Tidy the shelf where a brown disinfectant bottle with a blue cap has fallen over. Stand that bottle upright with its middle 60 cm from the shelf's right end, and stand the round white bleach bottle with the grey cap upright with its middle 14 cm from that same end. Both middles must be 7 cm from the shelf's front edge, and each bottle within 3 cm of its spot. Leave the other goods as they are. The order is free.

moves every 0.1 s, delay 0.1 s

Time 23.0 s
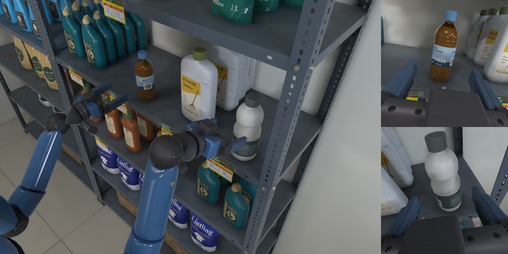C542 R524641396569534564568500427094e463691324 L437656470573491568568500427094e364705370

hold
hold
hold
R500499499
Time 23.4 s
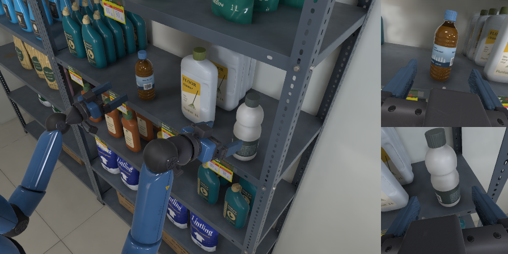C542 R524641395569534564568500427094e463691324 L437656470573491568568500427094e364705370

hold
hold
hold
hold
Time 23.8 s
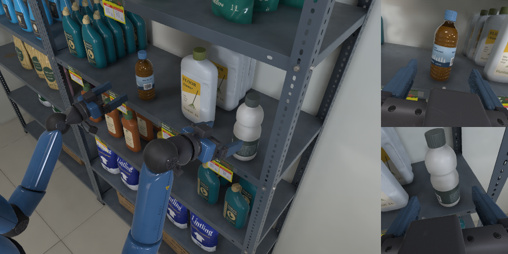C542 R524641395569534564568500427094e463691324 L437656470573491568568500427094e364705370

hold
hold
hold
hold
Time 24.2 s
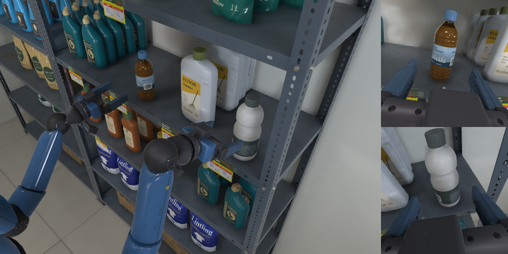C542 R524641395569534564568500427094e463691324 L437656470573491568568500427094e364705370

hold
